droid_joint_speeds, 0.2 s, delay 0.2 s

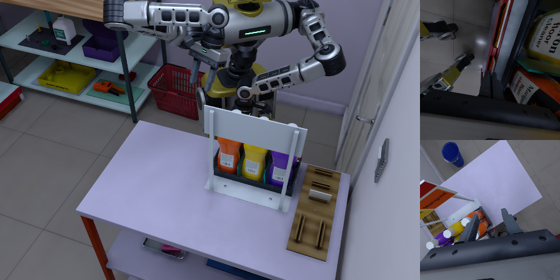R joints 150 54 -114 133 -65 103 128, 297 -251 339, 19 -32 -93, -85 -53 1, 50. L joints 93 -8 -116 106 -101 63 170, 267 -91 35, 8 -6 -100, 79 -61 10, 2. Torso joints 480. Base. Camera 1253 -517 1103, -67 21 -72, 30 96 0

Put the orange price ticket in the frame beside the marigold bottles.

[0.00, 0.00, 0.00, 0.00, -0.01, 0.00, 0.00, 0.55, -0.10, -0.03, -0.08, -0.08, -0.07, -0.05, -0.01, 1.00, 0.000, 0.000, 0.000, 0.00]
